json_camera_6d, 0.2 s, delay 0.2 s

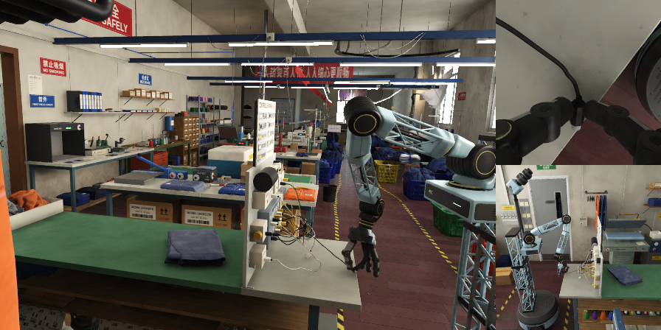R 463 442 1547, -29 96 -1, 93 28 23, 8, tips 0 -17 175, 30 99 175, 0 14 176, -30 96 176. Base. Camera 702, 3 -99 -15
{"arm": {"position": [0.463, 0.442, 1.547], "rotation": [-0.229, -0.055, 0.972, 0.930, 0.282, 0.235], "gripper": 0.008, "thumb": [0.000, -0.017, 0.175], "index": [0.030, 0.099, 0.175], "middle": [0.000, 0.014, 0.176], "ring": [-0.030, 0.096, 0.176]}, "base": [0.000, 0.000, 0.000]}

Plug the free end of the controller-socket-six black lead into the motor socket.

{"arm": {"position": [0.483, 0.446, 1.562], "rotation": [-0.122, -0.069, 0.990, 0.895, 0.425, 0.139], "gripper": 0.000, "thumb": [0.000, -0.007, 0.171], "index": [0.030, 0.100, 0.175], "middle": [0.000, 0.000, 0.170], "ring": [-0.030, 0.095, 0.176]}, "base": [0.000, 0.000, 0.000]}
